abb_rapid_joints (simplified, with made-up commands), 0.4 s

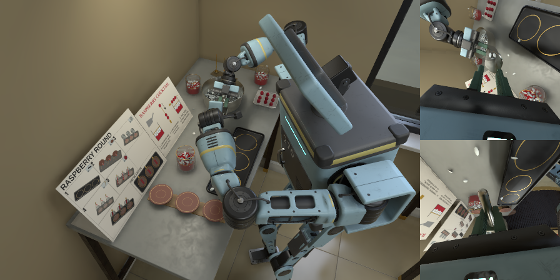R joints 88 119 -93 131 -55 49 104, 256 -403 1027, 35 57 -74, -91 41 -11, 15. L joints 97 -5 -81 88 104 -48 66, 306 -268 1139, -29 -76 -59, 20 55 -81, 27. Torso joints 498. Base. Camera 529 609 1970, -15 -66 -74, -98 20 1
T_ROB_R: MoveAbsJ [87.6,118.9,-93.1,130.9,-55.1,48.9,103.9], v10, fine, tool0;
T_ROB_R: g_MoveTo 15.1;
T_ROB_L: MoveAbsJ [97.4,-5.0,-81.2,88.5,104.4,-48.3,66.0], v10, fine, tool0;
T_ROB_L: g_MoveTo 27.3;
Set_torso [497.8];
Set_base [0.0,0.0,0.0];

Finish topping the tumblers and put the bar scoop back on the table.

T_ROB_R: MoveAbsJ [87.6,118.9,-93.1,130.9,-55.0,48.9,103.9], v10, fine, tool0;
T_ROB_R: g_MoveTo 0.0;
T_ROB_L: MoveAbsJ [96.3,-4.3,-81.6,89.5,104.2,-47.0,68.7], v20, fine, tool0;
T_ROB_L: g_MoveTo 30.3;
